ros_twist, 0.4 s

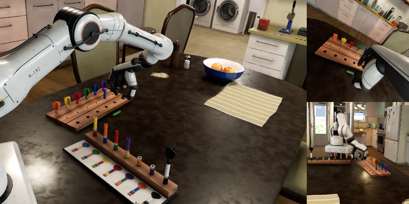R 625 387 91, -12 -3 -99, -33 94 1, 13, tips 25 42 155, 25 91 156, 9 61 105, -14 57 94, -30 56 85. Camera 102 -638 659, 50 74 -45, 85 -51 11

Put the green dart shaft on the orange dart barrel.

twist: {linear: {x: 0.039, y: 0.045, z: -0.036}, angular: {x: 0.37, y: -0.15, z: 0.24}}
gripper: {position: 0.013}
thumb: {thumb_x: 0.000, thumb_y: 0.000, thumb_z: 0.000}
index: {index_x: 0.000, index_y: 0.000, index_z: 0.000}
middle: {middle_x: 0.000, middle_y: 0.000, middle_z: 0.000}
ring: {ring_x: 0.000, ring_y: 0.000, ring_z: 0.000}
little: {little_x: 0.000, little_y: 0.000, little_z: 0.000}
